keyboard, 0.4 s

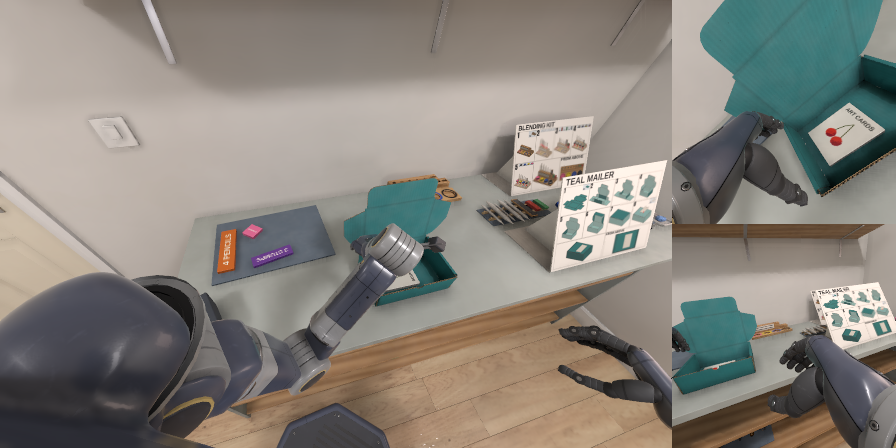R 446 476 139, -59 60 54, 41 -35 84, 52, tips 15 13 125, 21 80 126, 4 80 126, -13 81 122, -27 83 109. L 97 499 354, 1 100 0, 16 0 -99, 96, tips 15 12 123, 21 -106 124, 4 -107 126, -13 -107 122, -28 -104 103. Base. Head 26 44. Camera 618, 0 69 72, 100 0 0

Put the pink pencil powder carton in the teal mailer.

L> a82 f2 s4 e6 x1 thumb 0 -2 1 index 0 2 1 middle 0 3 0 ring 0 1 0 little 0 2 1
